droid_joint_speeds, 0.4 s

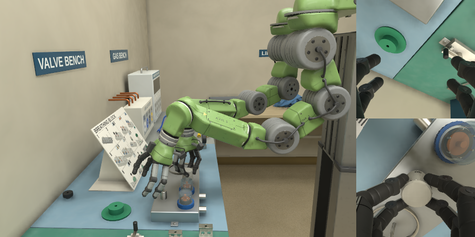R joints -37 1 61 36 43 -122 28, 462 90 935, -1 1 -100, 62 78 0, 19, tips 19 -16 146, 18 19 146, -18 19 146, -18 -16 146. L joints 15 -24 65 72 31 -100 -35, 554 325 1001, 48 13 -87, -57 79 -20, 96, tips 18 56 147, 18 -56 147, -18 -56 146, -18 56 146. Torso joints 806. Base. Camera 269 1069 1407, 22 -94 -25, -98 -21 -3

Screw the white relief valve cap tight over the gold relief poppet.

[-0.01, -0.07, 0.28, -0.33, -0.14, 0.21, 2.00, 0.97, 0.000, 0.000, 0.002, 0.000, 0.000, 0.000, 0.000, 0.000, 0.000, 0.000, 0.000, 0.000, 0.00, 0.00, 0.00, 0.00, 0.00, 0.00, 0.00, 0.24, 0.000, 0.000, 0.000, 0.000, 0.000, 0.000, 0.000, 0.000, 0.000, 0.000, 0.000, 0.000, 0.000, 0.000, 0.000, 0.000]
